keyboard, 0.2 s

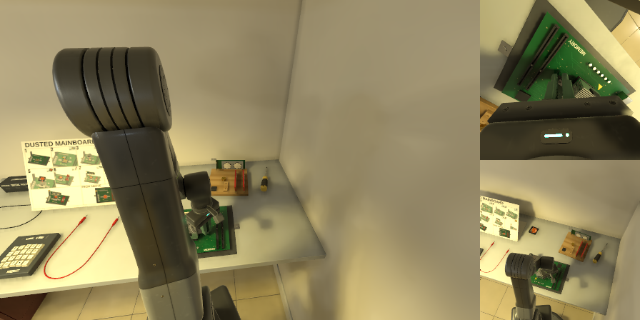R -124 608 423, 0 100 1, -64 1 -77, 8. Base. Camera 651, 0 57 82, 100 0 0

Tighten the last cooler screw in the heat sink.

> a1 e14 z15
